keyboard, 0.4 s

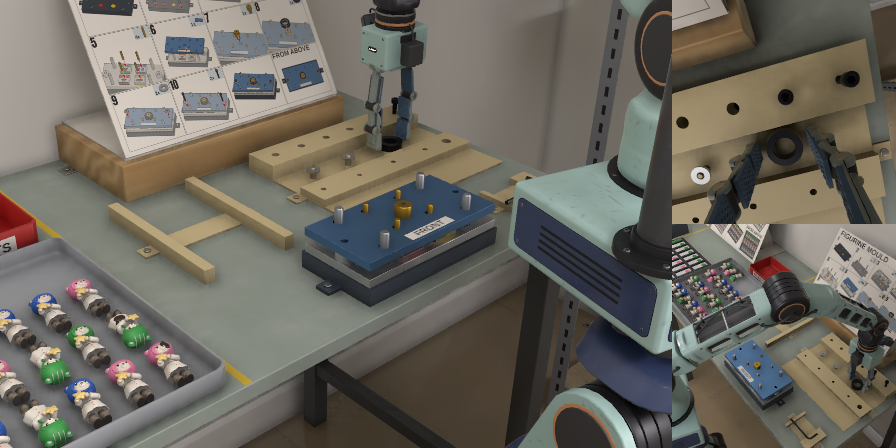R 100 605 1435, 0 100 0, 74 0 68, 56. Base. Camera 1436, 1 48 88, 100 -2 0

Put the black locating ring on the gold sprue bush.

> x40
